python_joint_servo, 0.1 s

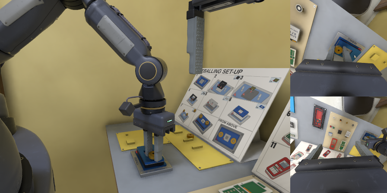R joints 8 -3 -2 110 -21 71 -4, 336 -335 1078, 0 0 -100, 0 100 0, 110. L joints -39 63 1 89 -25 44 59, 410 -110 845, 1 0 -100, 0 100 0, 25. Torso joints 534. Base. Camera 125 -402 1078, 65 74 -18, 75 -67 -2
right.servo_j([0.142, -0.061, -0.037, 1.919, -0.367, 1.241, -0.066])
right.gripper.move(0.110)
left.servo_j([-0.673, 1.100, 0.023, 1.547, -0.430, 0.764, 1.035])
left.gripper.move(0.025)
torso.move(0.534)
base.move(0.000, 0.000, 0.000)

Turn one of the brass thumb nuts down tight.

right.servo_j([0.142, -0.061, -0.038, 1.920, -0.367, 1.239, -0.066])
left.servo_j([-0.581, 1.111, 0.156, 1.544, -0.592, 0.806, 0.613])
left.gripper.move(0.000)
